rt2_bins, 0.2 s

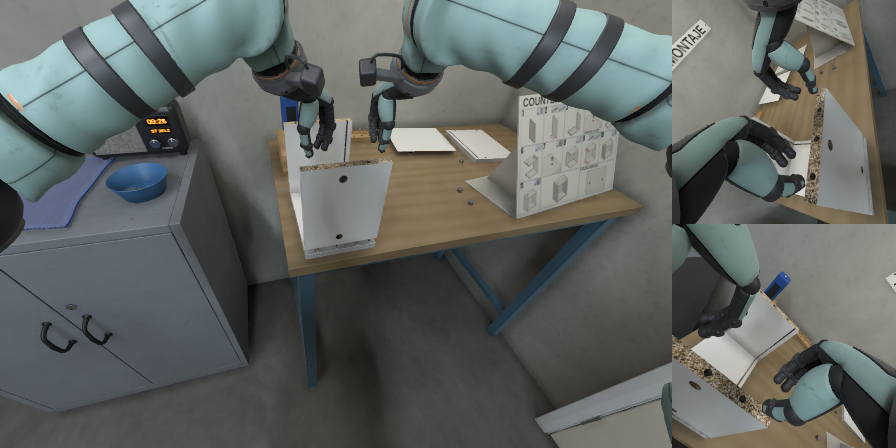R 568 -204 249, 0 0 -100, 100 -7 0, 20, tips 13 23 105, 17 56 105, 4 55 105. L 561 -92 249, 0 0 -100, -72 70 0, 18, tips 13 -24 104, 20 -55 105, 5 -55 105. Base. Head -14 32. Camera 178 -23 442, 71 -20 -68, -24 -97 4

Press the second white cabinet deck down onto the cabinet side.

0 128 129 128 128 128 128 191 128 128 128 128 128 128 128 128 128 128 128 128 128 128 128 197 128 128 128 128 128 128 128 128 128 128 128 128 128 128
